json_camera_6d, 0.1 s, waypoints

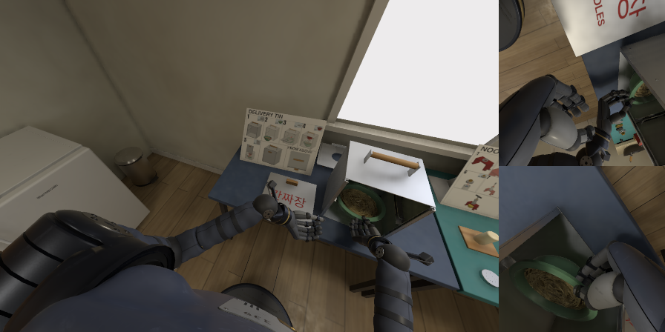R 465 220 673, 22 -62 75, 7 78 63, 0, tips 13 40 123, 19 55 125, 4 54 126, -12 50 120, -27 51 109. L 239 195 573, 100 5 -2, 2 -72 -70, 22, tips 15 -28 124, 21 -66 125, 4 -65 125, -13 -65 121, -27 -67 109. Base. Head 25 48. Camera 734, 0 -67 -75
{"right": {"position": [0.465, 0.220, 0.673], "rotation": [0.972, 0.090, -0.216, 0.068, 0.777, 0.626], "gripper": 0.000, "thumb": [0.013, 0.040, 0.123], "index": [0.019, 0.055, 0.125], "middle": [0.004, 0.054, 0.126], "ring": [-0.012, 0.050, 0.120], "little": [-0.027, 0.051, 0.109]}, "left": {"position": [0.239, 0.195, 0.573], "rotation": [0.053, -0.695, 0.717, 0.022, -0.717, -0.697], "gripper": 0.022, "thumb": [0.015, -0.028, 0.124], "index": [0.021, -0.066, 0.125], "middle": [0.004, -0.065, 0.125], "ring": [-0.013, -0.065, 0.121], "little": [-0.027, -0.067, 0.109]}, "base": [0.000, 0.000, 0.000], "head": [0.441, 0.843]}

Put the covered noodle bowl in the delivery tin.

{"right": {"position": [0.470, 0.212, 0.681], "rotation": [0.972, 0.091, -0.217, 0.067, 0.776, 0.627], "gripper": 0.000, "thumb": [0.016, 0.068, 0.109], "index": [0.020, 0.035, 0.116], "middle": [0.005, 0.049, 0.124], "ring": [-0.012, 0.048, 0.120], "little": [-0.027, 0.052, 0.109]}, "left": {"position": [0.240, 0.195, 0.573], "rotation": [0.056, -0.700, 0.712, 0.012, -0.712, -0.702], "gripper": 0.023, "thumb": [0.015, -0.028, 0.125], "index": [0.022, -0.066, 0.125], "middle": [0.004, -0.065, 0.125], "ring": [-0.013, -0.065, 0.121], "little": [-0.027, -0.067, 0.109]}, "base": [0.000, 0.000, 0.000], "head": [0.440, 0.843]}
